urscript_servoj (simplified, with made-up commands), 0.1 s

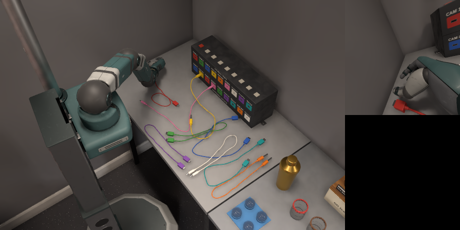R joints -49 105 51 -45 74, 499 569 51, 1 90 -44, 100 -1 0, 17, tips 15 24 125, 15 70 125, 6 44 74. Torso joints 929. Base. Camera -37 -884 1497, 24 57 -78, 89 -46 -6
servoj([-0.8621, 1.8350, 0.8839, -0.7904, 1.2887])
rq_move(209)
set_thumb([0.015, 0.024, 0.125])
set_index([0.015, 0.070, 0.125])
set_middle([0.006, 0.044, 0.074])
set_torso([0.929])
set_base([0.000, 0.000, 0.0000])

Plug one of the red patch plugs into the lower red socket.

servoj([-0.8691, 1.8392, 0.8897, -0.8003, 1.2879])
set_middle([0.006, 0.044, 0.075])
set_base([0.000, 0.000, 0.0001])
